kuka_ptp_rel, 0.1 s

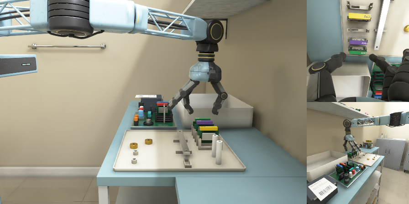R joints 25 88 84 65 95 -86 33, 905 83 108, -2 0 -100, -99 -12 2, 68, tips 0 -47 175, 30 124 157, 0 45 178, -30 122 159. Torso joints 589. Camera 830 -856 321, -12 97 -20, 99 12 0

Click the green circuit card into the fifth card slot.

PTP_REL {A1 0.04, A2 0.37, A3 -0.30, A4 0.11, A5 -0.24, A6 0.47, A7 0.08}
GRIP(68.2)
